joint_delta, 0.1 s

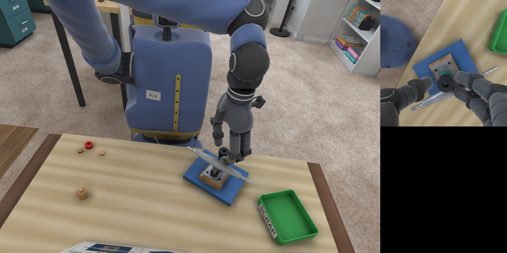R joints 144 3 -104 98 -71 52 163, 569 194 136, 0 -1 -100, 91 41 -1, 37, tips 0 -30 177, 15 29 178, -15 29 178. Torso joints 225. Camera 1000 58 625, -72 6 -69, 0 100 8

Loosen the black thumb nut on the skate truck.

R499501500500500499503482t500511500i500490500m500489500
